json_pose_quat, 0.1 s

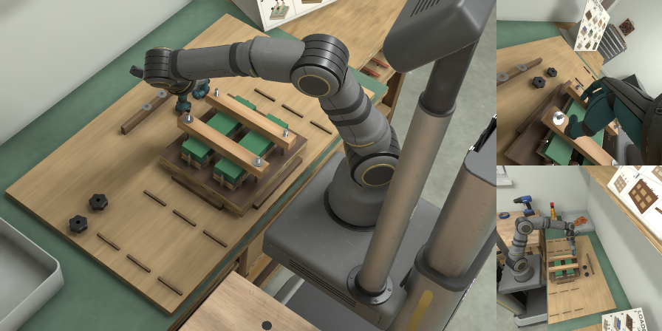R 456 65 164, -1 0 -100, -1 -100 0, 21, tips 13 16 91, 14 63 92, 5 36 62. Base. Camera -244 928 1326, 34 -53 -78, -80 -59 6
{"arm": {"position": [0.456, 0.065, 0.164], "rotation": [0.001, 1.000, -0.007, -0.005], "gripper": 0.021, "thumb": [0.013, 0.016, 0.091], "index": [0.014, 0.063, 0.092], "middle": [0.005, 0.036, 0.062]}, "base": [0.000, 0.000, 0.000]}

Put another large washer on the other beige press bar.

{"arm": {"position": [0.522, 0.061, 0.134], "rotation": [0.000, 1.000, -0.003, 0.000], "middle": [0.005, 0.037, 0.062]}}
